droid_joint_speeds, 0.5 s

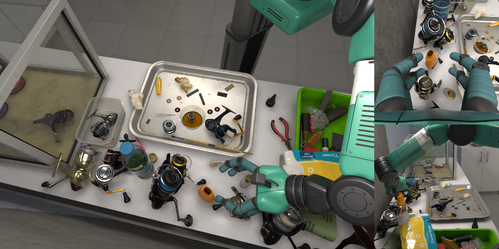R joints 41 70 52 131 -73 24, 422 -550 154, -53 -50 -68, -72 69 6, 52, tips 18 -34 147, 18 34 147, -18 34 146, -18 -34 147. Torso joints 820. Camera 456 -666 681, -38 21 -90, 54 84 -3

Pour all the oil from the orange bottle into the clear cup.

[0.02, 0.14, -0.36, 0.20, -0.12, -0.07, 0.58, 0.000, 0.000, 0.000, 0.000, 0.000, 0.000, 0.000, 0.000, 0.000, 0.000, 0.000, 0.000, 0.000]
